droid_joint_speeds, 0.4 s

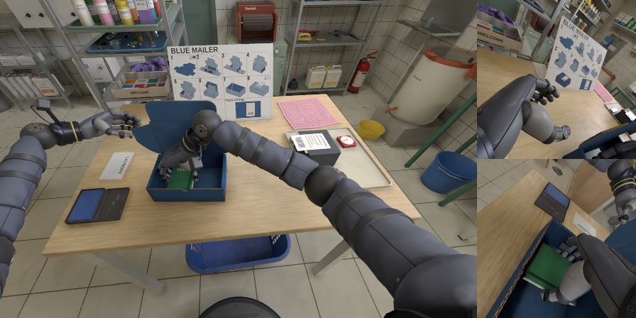R joints 60 3 -63 79 68 -72 -23, 504 143 42, 0 0 -100, 8 100 0, 70, tips 15 4 124, 21 89 125, 4 89 125, -13 89 122, -28 84 109. L joints 45 43 -23 59 116 -66 3, 653 295 135, -8 -94 -34, -100 9 0, 56, tips 15 -11 124, 21 -82 126, 4 -82 125, -13 -82 122, -27 -85 109. Torso joints 672. Base. Camera 129 -6 532, 67 -5 -74, -8 -100 0

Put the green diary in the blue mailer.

[-0.08, 0.00, -0.03, -0.06, -0.04, 0.08, -0.07, 0.42, 0.000, 0.000, 0.000, 0.000, 0.000, 0.000, 0.000, 0.000, 0.000, 0.000, 0.000, 0.000, 0.000, 0.000, 0.000, 0.00, 0.00, 0.00, 0.00, 0.00, 0.00, 0.00, 0.41, 0.000, 0.000, 0.000, 0.000, 0.000, 0.000, 0.000, 0.000, 0.000, 0.000, 0.000, 0.000, 0.000, 0.000, 0.000, 0.000, 0.000, 0.000, 0.000]
